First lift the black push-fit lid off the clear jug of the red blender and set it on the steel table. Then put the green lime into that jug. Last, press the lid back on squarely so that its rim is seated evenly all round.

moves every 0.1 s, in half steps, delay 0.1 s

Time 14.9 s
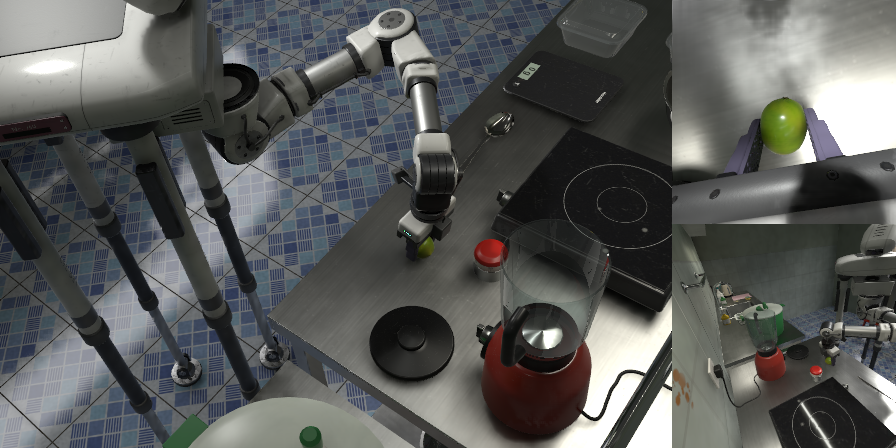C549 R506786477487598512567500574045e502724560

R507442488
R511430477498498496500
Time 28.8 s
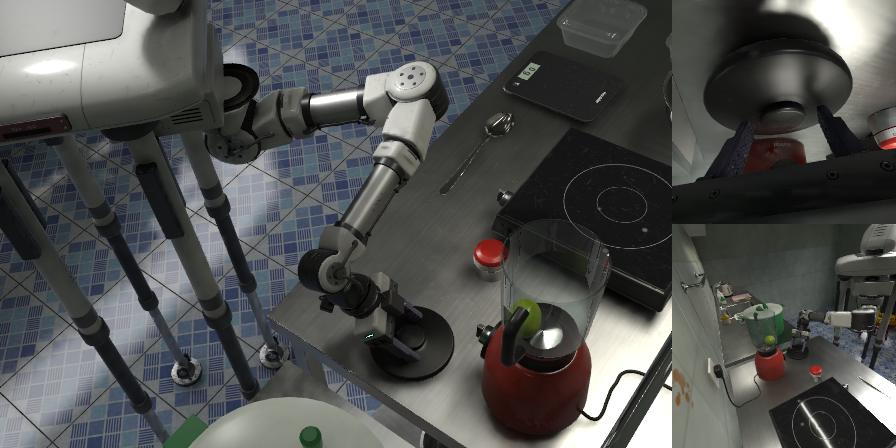C549 R501782424558581493512500599072e510715505

hold
R500500500500500500460
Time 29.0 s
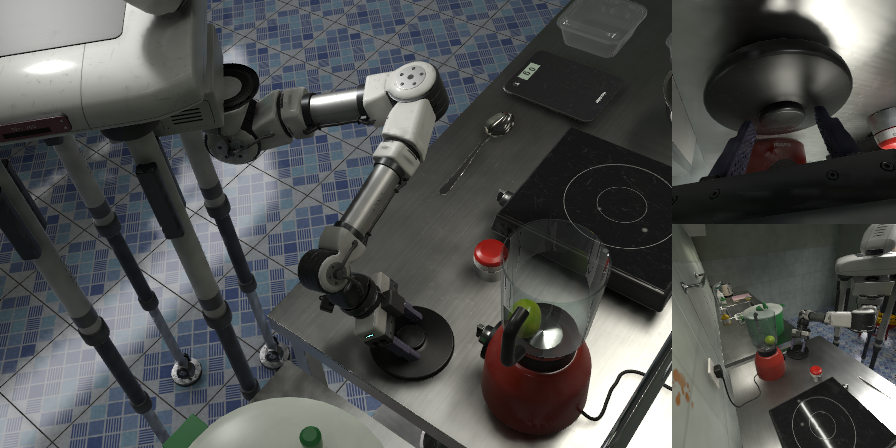C549 R501782424558581493512500599050e510715505

R500500500500500500490
R500500500500500500490
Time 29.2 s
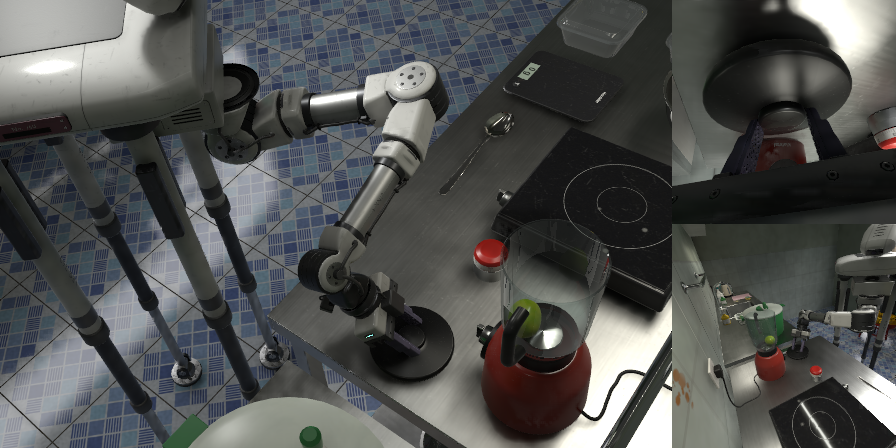C549 R501782424558581493512500599050e510715505

R500500500500500500490
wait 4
R500484500
R500464500
R501444497e496478511
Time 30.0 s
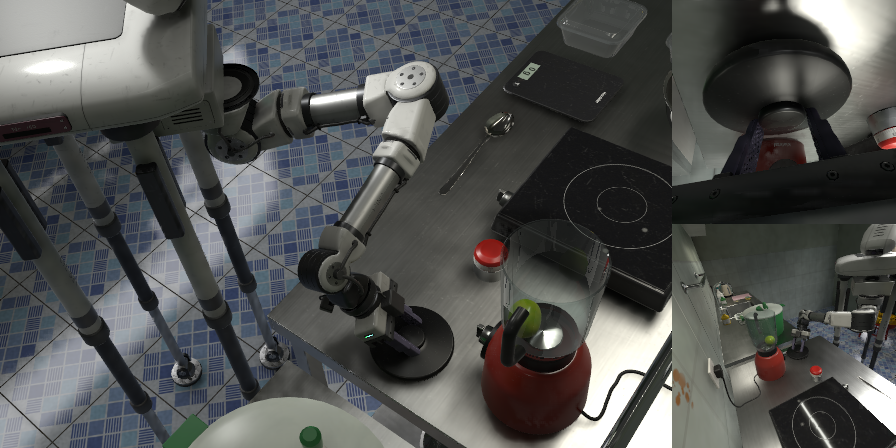C549 R501779424558581493512500599050e509713506

R501430497500502500500e494476512
R502416495500504500500
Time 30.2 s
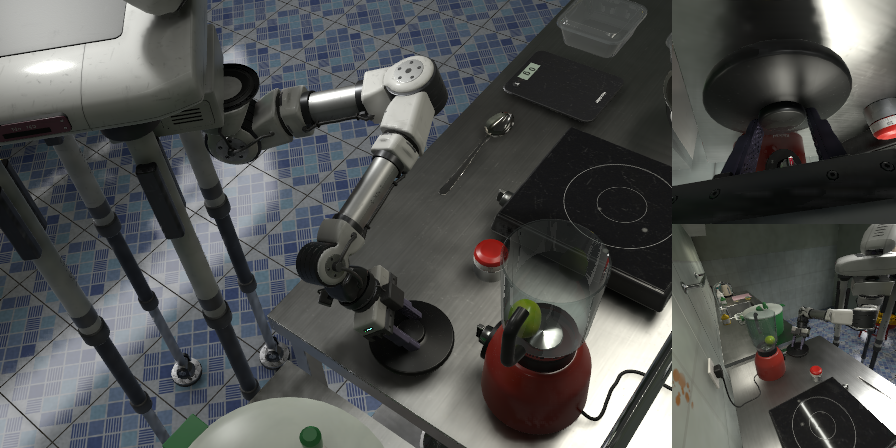C549 R501772423558581493512500599050e509711507

R504404494500506500500
R505394491500508500500
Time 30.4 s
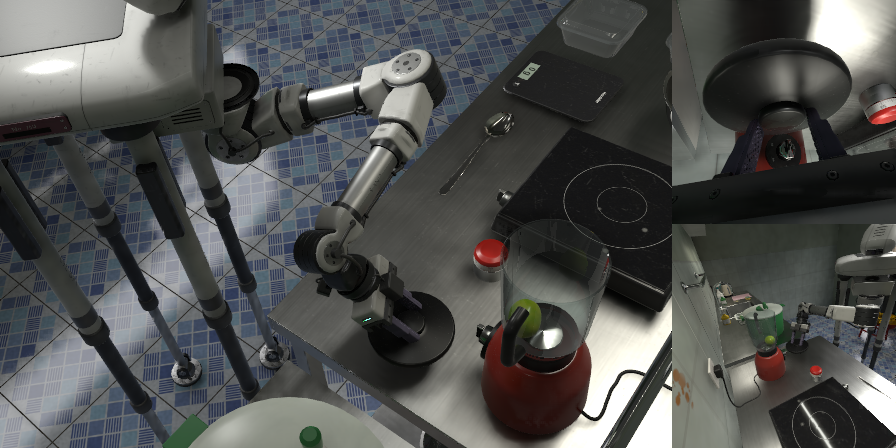C549 R501765423558581492514500599050e507706509

R505390491500508500500
R505388491499510498500
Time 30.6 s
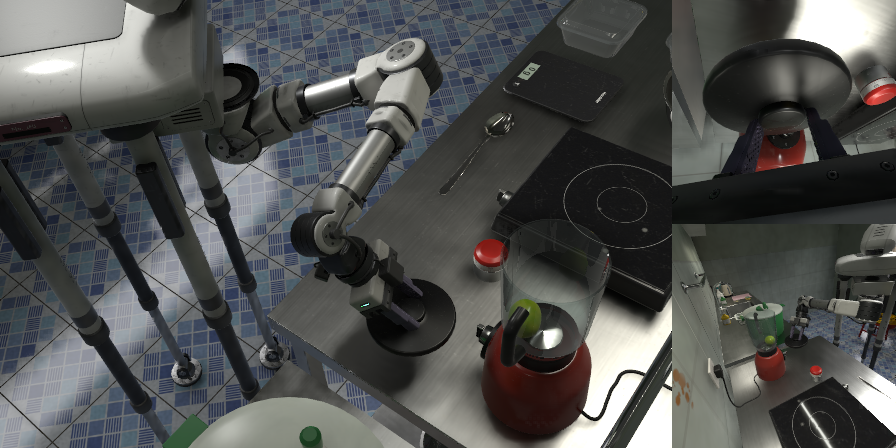C549 R501753422558581490517500599050e506701510

R505388493499510498500e484464512
R507388492500510500500
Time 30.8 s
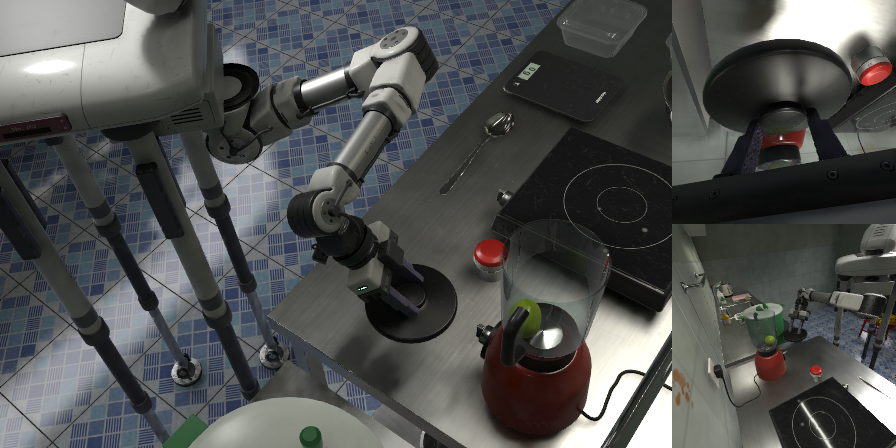C549 R502739421557581488521500598050e504697512

R508390489500510500500
R512390488499512498500
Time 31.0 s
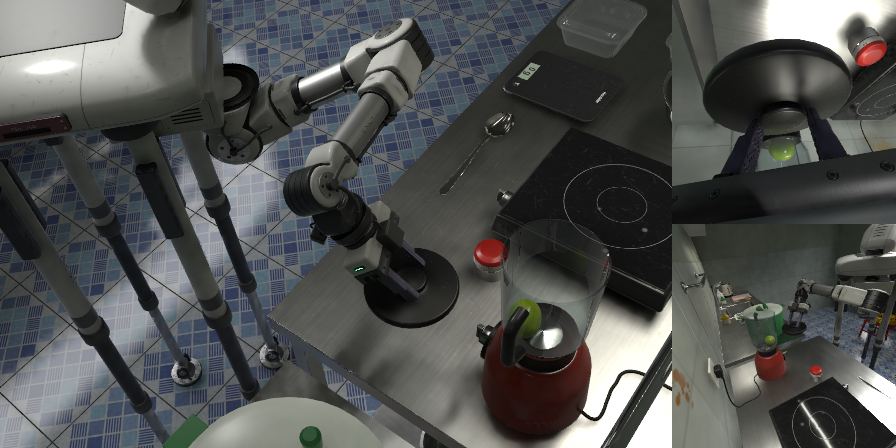C549 R503728420557581486525500597050e502694512

R515390489499512498500
R521390488500510500500
